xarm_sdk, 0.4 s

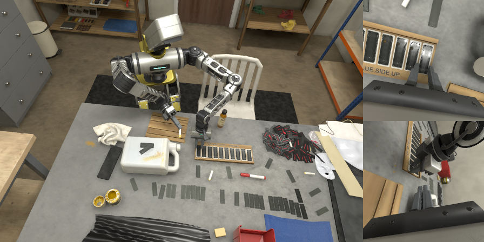R 420 45 814, 83 40 -39, 40 6 92, 1. L 516 140 727, 29 -9 -95, -31 -95 0, 23. Base. Camera 1096 -170 1848, -56 18 -81, 25 97 4
right.set_servo_cartesian([419.6, 45.4, 814.3, 112.8, -6.3, 113.4])
right.set_gripper_position(11)
left.set_servo_cartesian([516.3, 139.9, 726.9, 180.0, -17.5, -18.1])
left.set_gripper_position(176)
base.move(0.0, 0.0, 0.0)

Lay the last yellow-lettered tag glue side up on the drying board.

right.set_servo_cartesian([419.7, 45.4, 814.2, 112.8, -6.4, 113.3])
right.set_gripper_position(2)
left.set_servo_cartesian([516.3, 140.0, 726.4, 180.0, -17.6, -18.1])
left.set_gripper_position(292)
base.move(-0.2, 0.0, 0.0)
